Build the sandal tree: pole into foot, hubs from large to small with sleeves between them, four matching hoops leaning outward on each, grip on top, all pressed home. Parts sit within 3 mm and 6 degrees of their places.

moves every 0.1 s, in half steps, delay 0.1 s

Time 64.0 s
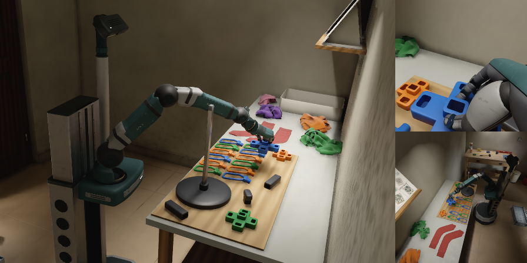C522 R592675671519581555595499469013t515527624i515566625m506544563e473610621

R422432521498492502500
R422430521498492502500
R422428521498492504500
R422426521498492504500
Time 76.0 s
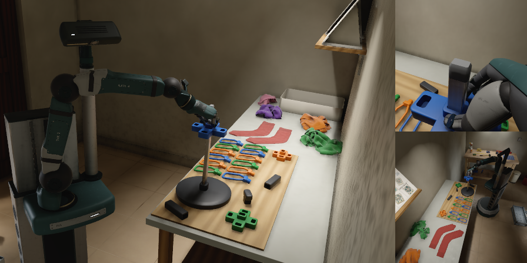C522 R523638598522582553593499463013t515527624i515566625m506545563e398592555

R498604498t503514496
R498602498
R500602498
R500604498
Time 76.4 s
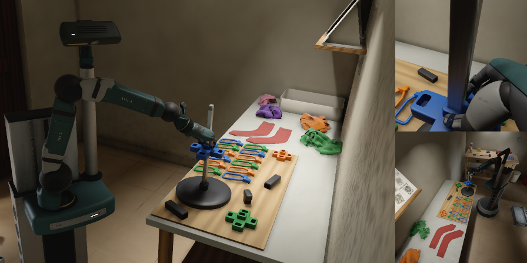C522 R522662598522582553593499463013t517527624i515566625m506545563e402593556

R500602500
R500600500
R500590498
R498574498
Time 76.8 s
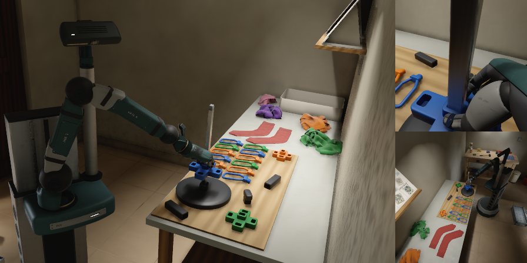C522 R523683598522582553593499463013t517527624i515566625m506545563e411596559

R498552498
R500534498t500514496
R500516498
hold
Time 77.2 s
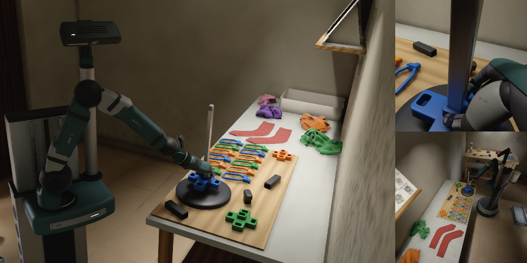C522 R522691598522582553593499463013t517527624i515566625m506545563e415597560

hold
Rt500511497i501489497
Rt500504499i500496499
Rt500499500i500501500
Rt500497500i500503500
Rt500495500i500505500
Rt499489500i500512500m500499505
Rt498488500i500513500m500498507
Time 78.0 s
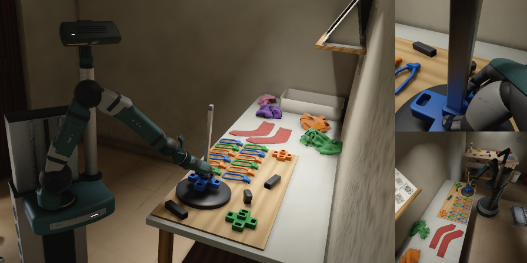C522 R522691598522582553593499463021t517522624i516570625m506544564e415597560

Rt497489500i500513500m500498508
Rt497492500m500500506
Ri499504500m500501504
Rt497501500m500501503
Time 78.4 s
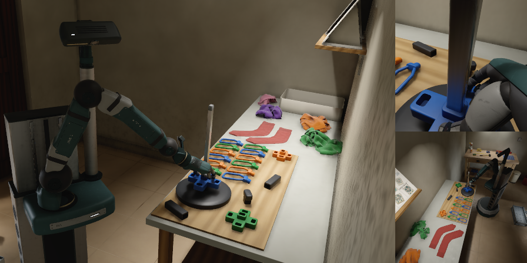C522 R522691598522582553593499462035t517513624i516583625m506543573e415597560

R500500500t499510500i500492500m500501500
Rt499517498i501485499m500500497
R500500500t500519497i502483498
R500496498t499495501i500502501m500500502
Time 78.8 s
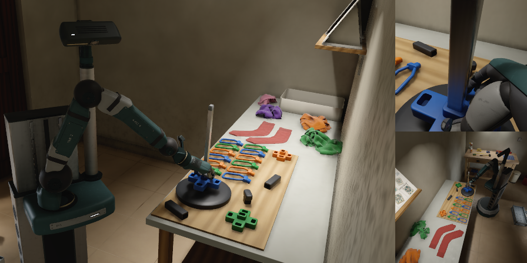C522 R522691598522582553593499463015t516526623i516569624m506544571e415597560

R495482489500502500500t499488502
R490466479500504500500t499487501i499509501
R487460473500504500500t500495500i499503500
R491464475500504500500t500499500
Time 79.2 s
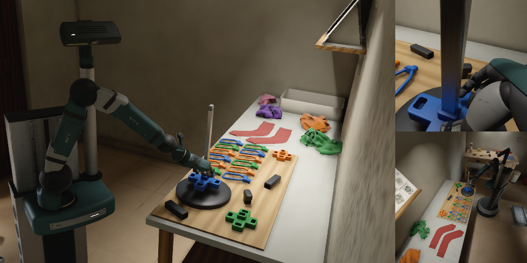C522 R521685594523582552592499461032t515515624i515578626m506544574e410595558

R494478485t500501500
hold
hold
hold
Ri500501500
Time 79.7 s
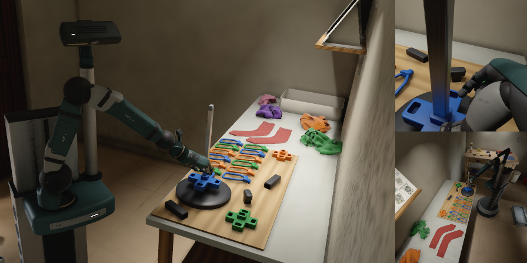C522 R520683592524582552591499460031t515515624i515578626m506544574e407595557

Rt500494501i501508501m499501510
Rt500484501i503515501m498510532
Rt501481500i505523499m498539547
Rt501481499i505520498m498559538
Rt500487498m500551518
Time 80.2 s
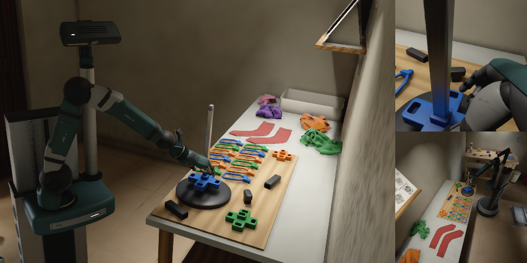C522 R520683592524582552591499460068t515499625i519598626m504566617e407595557

Rt500491498m500528502
hold
hold
Rm500501500
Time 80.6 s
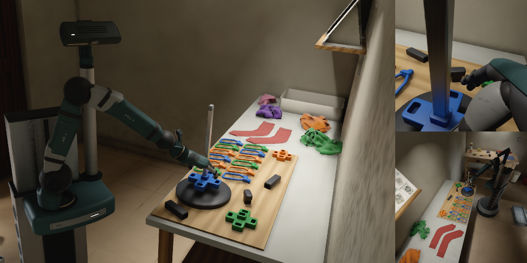C522 R520683592524582552591499460096t515488623i521604625m504606625e407595557

hold
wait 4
R489496487503506506500t500515502i500491501m500491500
R473494475505512513500t500517502i500488501m500488500
R449498459510520521500t500515501m500488500
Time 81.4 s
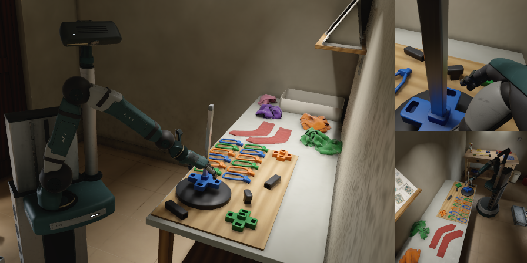C522 R517682590522582553590505456083t516499625i521595627m504599625e405594556

R432506449513526529500t499510500i501496498m500488500
R422516446514532535500t499510500i501494499m500488500
R418526449512534539500t500504500i500491500m500488500
R416532449510534541500t500503500i500490500m500495500
